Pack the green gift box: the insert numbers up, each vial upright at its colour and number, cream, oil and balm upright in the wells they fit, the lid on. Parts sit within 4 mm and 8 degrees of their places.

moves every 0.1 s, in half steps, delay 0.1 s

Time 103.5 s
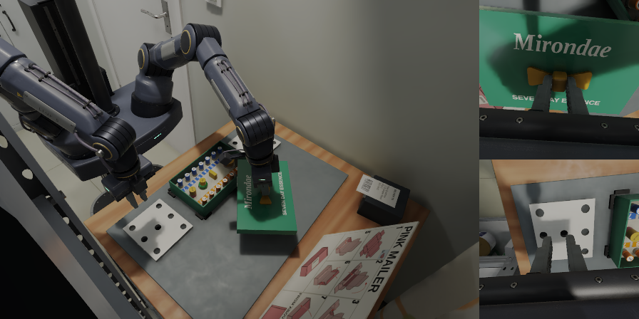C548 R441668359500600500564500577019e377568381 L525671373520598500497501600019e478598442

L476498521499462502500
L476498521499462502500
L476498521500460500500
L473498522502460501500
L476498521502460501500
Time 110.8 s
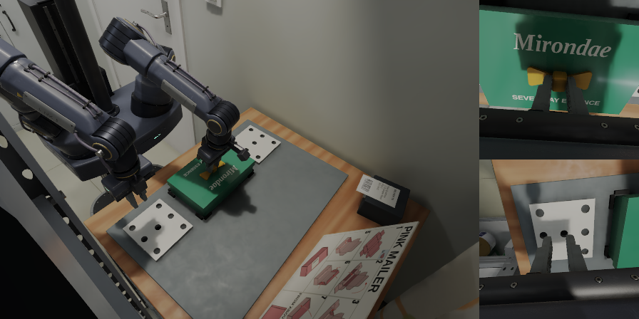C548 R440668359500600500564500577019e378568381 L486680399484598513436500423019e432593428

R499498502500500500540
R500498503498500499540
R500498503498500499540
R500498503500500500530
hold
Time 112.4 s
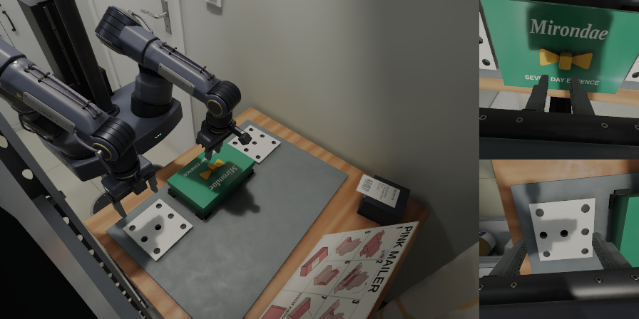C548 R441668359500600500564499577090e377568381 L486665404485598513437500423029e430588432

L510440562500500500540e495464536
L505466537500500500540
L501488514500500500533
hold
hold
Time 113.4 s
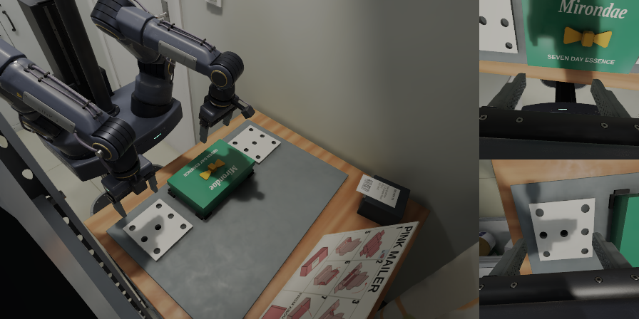C548 R441668359500600500564499577090e377568381 L488655414485598513437500423090e427581439

hold
hold
hold
hold
hold
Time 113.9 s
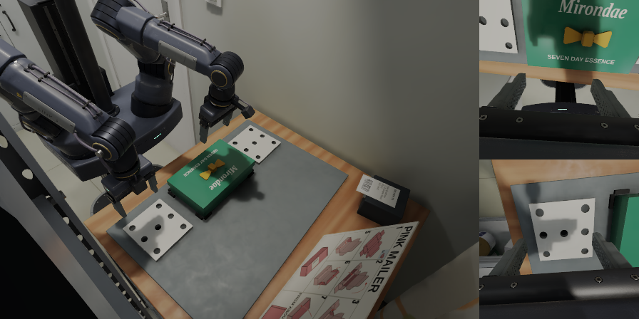C548 R441668359500600500564499577090e377568381 L488655414485598513437500423090e427581439

done
